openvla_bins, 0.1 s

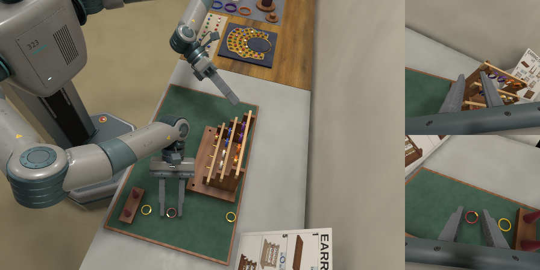R -95 232 783, -5 97 22, -100 -4 -6, 42. L 106 -113 843, 66 75 8, -14 22 -96, 35. Base. Camera 828, 7 -53 -84

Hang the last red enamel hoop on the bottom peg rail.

128 128 128 128 128 128 83 128 128 128 128 128 128 70 128 128 128
